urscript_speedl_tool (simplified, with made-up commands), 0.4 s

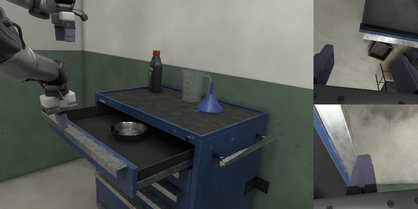R -293 289 747, 8 99 7, -75 11 -65, 0. L -388 25 1063, 0 100 0, 67 0 -75, 94. Camera 402, 1 27 96, 100 -6 0

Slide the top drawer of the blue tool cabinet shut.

right: speedl(in_tool([-0.001, 0.023, 0.107, -0.05, 0.00, 0.00]), a=5)
right: rq_move(255)
left: speedl(in_tool([0.000, 0.000, 0.000, 0.00, 0.00, 0.00]), a=5)
left: rq_move(0)
